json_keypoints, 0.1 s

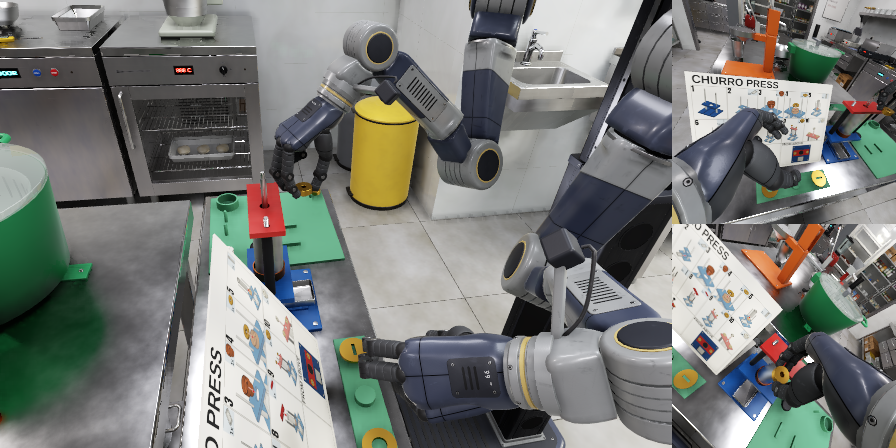R 461 -24 278, 1 3 -100, 96 29 2, 21, tips 15 28 124, 24 64 126, 6 65 125, -11 42 56, -22 42 51. L 386 286 251, 7 -74 -67, -100 -9 0, 59, tips 15 -9 124, 23 -84 125, 6 -84 125, -10 -41 66, -21 -39 60. Base. Camera 532 580 643, -17 -79 -59, -98 18 4
{"right": {"points": [459.8, -27.1, 398.3, 441.3, -29.4, 278.0, 480.6, -17.6, 278.7], "thumb": [15.2, 28.2, 123.9], "index": [23.8, 63.9, 125.6], "middle": [5.8, 64.7, 125.3], "ring": [-10.5, 42.1, 56.2], "little": [-22.1, 41.8, 51.2]}, "left": {"points": [377.8, 375.3, 331.4, 346.7, 282.7, 251.3, 425.8, 290.2, 251.3], "thumb": [14.6, -9.3, 124.3], "index": [23.3, -83.8, 125.1], "middle": [6.2, -83.7, 125.3], "ring": [-9.9, -40.6, 65.6], "little": [-21.5, -38.6, 59.5]}, "base": [0.0, 0.0, 0.000]}

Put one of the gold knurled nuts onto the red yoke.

{"right": {"points": [493.7, 1.5, 412.2, 483.4, 0.5, 292.0, 507.2, 11.7, 292.7], "thumb": [17.0, 45.6, 118.6], "index": [22.5, 55.2, 123.1], "middle": [5.5, 55.8, 122.1], "ring": [-10.2, 42.0, 56.4], "little": [-21.7, 41.8, 51.1]}, "left": {"points": [377.9, 375.3, 331.5, 346.9, 282.6, 251.4, 425.7, 290.1, 251.3], "thumb": [14.7, -8.5, 124.3], "index": [23.3, -83.9, 125.1], "middle": [6.2, -84.5, 125.1], "ring": [-9.9, -40.7, 65.1], "little": [-21.3, -38.6, 59.6]}, "base": [0.1, -0.1, 0.000]}
